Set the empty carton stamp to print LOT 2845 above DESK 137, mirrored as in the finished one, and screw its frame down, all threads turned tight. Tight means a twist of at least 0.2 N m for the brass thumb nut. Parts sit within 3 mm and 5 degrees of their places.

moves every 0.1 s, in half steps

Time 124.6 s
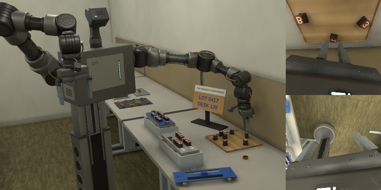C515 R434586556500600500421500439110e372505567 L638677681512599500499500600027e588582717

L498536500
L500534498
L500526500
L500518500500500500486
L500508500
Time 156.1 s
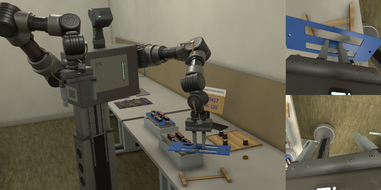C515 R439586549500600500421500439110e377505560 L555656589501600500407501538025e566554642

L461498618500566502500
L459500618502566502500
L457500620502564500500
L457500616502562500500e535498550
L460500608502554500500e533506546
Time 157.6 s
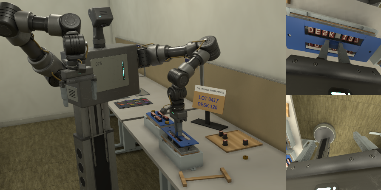C515 R439586549500600500421500439110e377505560 L538660638500600500470500595025e582557663

L500512500
L500516500
L500514500
L500514500
L500514500
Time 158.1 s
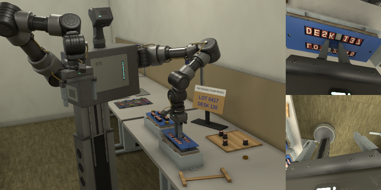C515 R439586549500600500421500439110e377505560 L538663638500600500470500595025e582560662

L500514500
L500512500
L500512500
L500512502
L500508502
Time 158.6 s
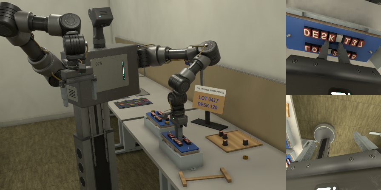C515 R439586549500600500421500439110e377505560 L538667638500600500470500595025e582563662

hold
hold
L500500500500498500511
hold
L500500500500500500500
hold
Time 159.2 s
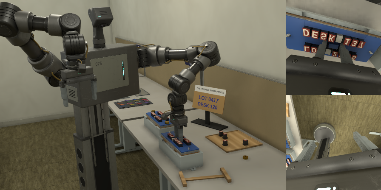C515 R439586549500600500421500439110e377505560 L538667638500600500469500595036e583564662

hold
L500492500
L500484500
L500472500
L504464500500496500500
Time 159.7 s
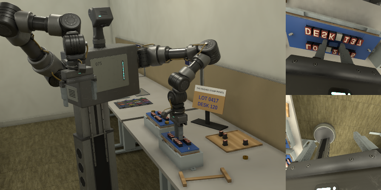C515 R439586549500600500421500439110e377505560 L538664638500600500469500595036e583561662

L529464493500482500500
L560470486500464500504
L599488479500438500500e526482561
L623502475500416500500
L634516472500402500500
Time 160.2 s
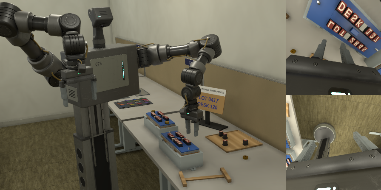C515 R439586549500600500421500439110e377505560 L558660633500600500430500571040e587556673

L630524472500396500500
L622532473500396500500
L617536474500396500500
L617542474500394498500
L617544474500396498500e498544484
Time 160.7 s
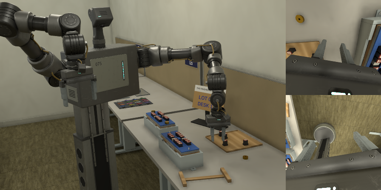C515 R439586549500600500421500439110e377505560 L588668627499600501400499490040e590565679

L618546473500400498500e491548469
L618544473498408498500e486552462
L603540475500424498500e479554451
L585532479500442498500e474546447
L560528484500462498500
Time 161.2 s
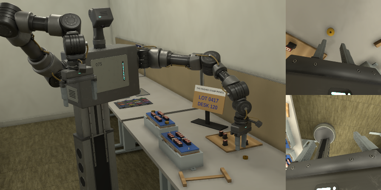C515 R439585549500600500421500439110e377506560 L614678622499600500427500431040e586577669

L543518489498476498500
L523510494498488498500
L508502497
hold
hold
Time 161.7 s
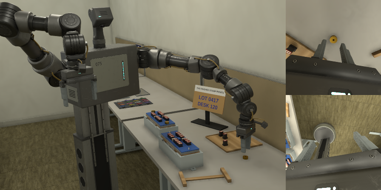C515 R439586549500600500421500439110e377505560 L618679621500600500433500426040e583581665

hold
hold
L500518500502522500500
L500536500502540500500
L498546502500534500500
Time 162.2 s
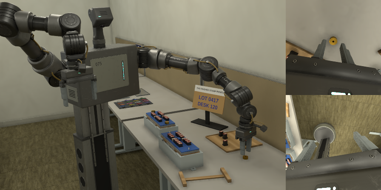C515 R439585549500600500421500439110e377505560 L618684621500600500422500438040e582583663

L500540500500516500500
L500530500
L500522500500500500476
hold
L500504500
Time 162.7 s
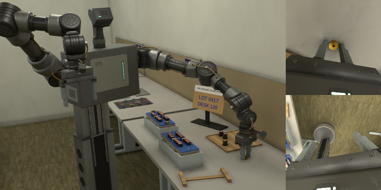C515 R439586549500600500421500439110e377505560 L618689621500600500420500440028e580589661

hold
hold
hold
hold
L500500500500500500490
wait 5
L500494500
L500488500
L500480500
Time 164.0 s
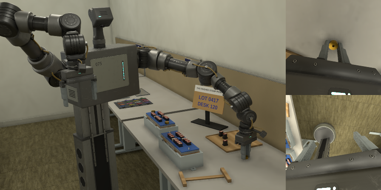C515 R439586549500600500421500439110e377505560 L618688621500600500420500440024e580588661

L496474502500496500500
L474458497500470500500
L449444492500440500500
L421442487500410500500
L407446488500394502500
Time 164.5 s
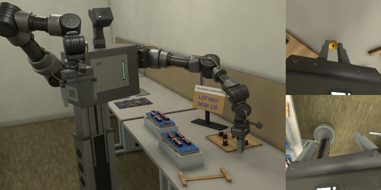C515 R439586549500600500421500439110e377505560 L609678619501600500445500416024e585580668

L403454487500384502500
L409458486500382502500e508498517
L411464486502380502500e501498506
L415464487502380502500e498496498
L419464489502384502500e496478485
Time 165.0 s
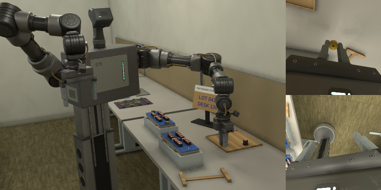C515 R439586549500600500421500439110e377506560 L588668616500600500539500408024e587579673

L419464489500384500500e494458477
L419464489500386500500e493456471
L417468487500386502500e489460471
Re500498502 L413474487500388502500e480448458
L407484486500392502500e473454451
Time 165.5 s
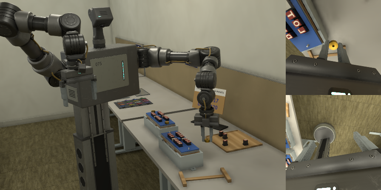C515 R439585549500600500421500439110e377505560 L567660613501600499598499479024e585568666

L407492488502402502500e471464449
L415494489502416502500e476488457
L435494489500438500500e480500466
L451498493500458500500e486510476
L472498497500476500500e493504487
